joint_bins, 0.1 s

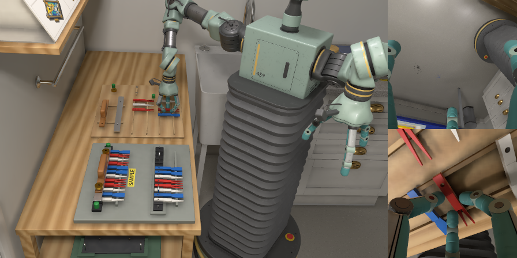R joints 67 110 -124 133 -144 54 42, 106 -476 830, 0 0 -100, -94 34 0, 24, tips 0 -21 146, 17 10 147, -17 10 146. L joints 131 46 -114 75 -112 130 -111, 511 366 1260, 0 0 -100, 0 -100 0, 142, tips 0 82 147, 71 -41 147, -71 -41 147. Torso joints 424. Base. Camera 1352 494 1818, -69 -45 -57, -59 81 7

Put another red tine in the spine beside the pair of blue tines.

128 128 128 128 128 128 128 26 128 128 128 128 128 128 128 128 128 128 128 128 128 128 128 128 255 128 128 128 128 128 128 128 128 128 128 128 128 128
